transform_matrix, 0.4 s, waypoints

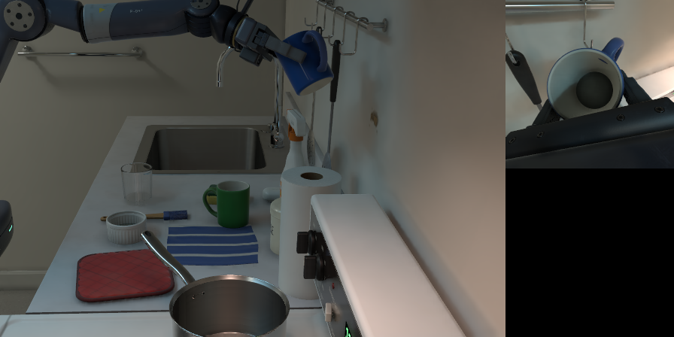R 814 -113 432, 83 -45 -32, -33 -87 35, 77. Camera 651 -1252 624, 6 94 -33, 100 -6 2
matrix: 0.443 -0.335 0.832 0.814 0.186 -0.873 -0.450 -0.113 0.877 0.354 -0.325 0.432; gripper: 0.077

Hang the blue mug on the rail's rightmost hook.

matrix: 0.444 -0.343 0.828 0.845 0.173 -0.874 -0.455 -0.113 0.879 0.345 -0.328 0.429; gripper: 0.067
